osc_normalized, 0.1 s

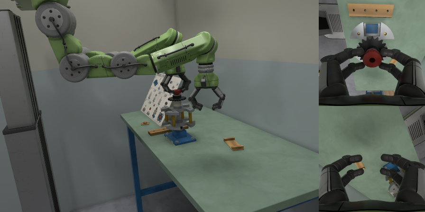R 585 -323 204, 0 0 -100, -82 57 0, 38, tips 18 -27 131, 18 27 131, -18 27 131, -18 -27 131. L 561 -75 234, 1 1 -100, 100 0 1, 33, tips 18 25 131, 18 -24 131, -18 -23 130, -18 24 131. Base. Camera 96 -1195 485, 31 92 -25, 94 -34 -8

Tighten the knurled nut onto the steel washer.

[0.000, 0.000, 0.000, 0.000, 0.000, 0.000, 0.39, 0.000, 0.000, 0.000, 0.000, 0.000, 0.000, 0.000, 0.000, 0.000, 0.000, 0.000, 0.000, 0.000, 0.000, 0.000, 0.002, -0.005, 0.363, 0.48, 0.000, 0.000, 0.000, 0.000, 0.000, 0.000, 0.000, 0.000, 0.000, 0.000, 0.000, 0.000, 0.000, 0.000, 0.000]
